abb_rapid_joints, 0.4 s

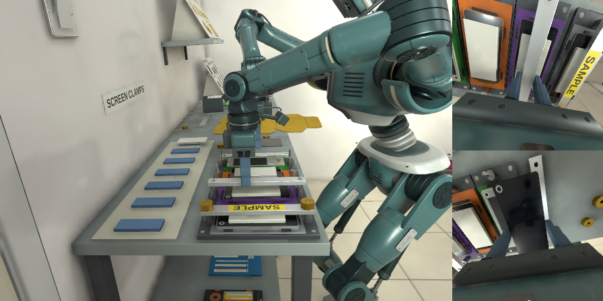R joints 121 12 -119 106 -63 64 97, 384 -15 68, -1 -1 -100, -30 -95 1, 71. L joints 116 38 -124 98 -72 71 34, 480 197 52, 1 1 -100, 30 95 1, 24. Torso joints 298. Base. Camera 639 795 343, -18 -92 -34, -97 22 -7
T_ROB_R: MoveAbsJ [121.4,12.4,-118.8,105.8,-62.9,64.3,96.6], vmax, fine, tool0;
T_ROB_R: g_MoveTo 71.1;
T_ROB_L: MoveAbsJ [116.0,37.8,-123.7,98.0,-71.8,71.4,33.7], vmax, fine, tool0;
T_ROB_L: g_MoveTo 23.5;
Set_torso [297.5];
Set_base [0.0,0.0,0.0];

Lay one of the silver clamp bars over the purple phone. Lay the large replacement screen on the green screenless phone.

T_ROB_R: g_MoveTo 65.2;
T_ROB_L: MoveAbsJ [114.9,37.7,-124.0,97.9,-72.5,70.5,33.9], vmax, fine, tool0;
T_ROB_L: g_MoveTo 10.3;
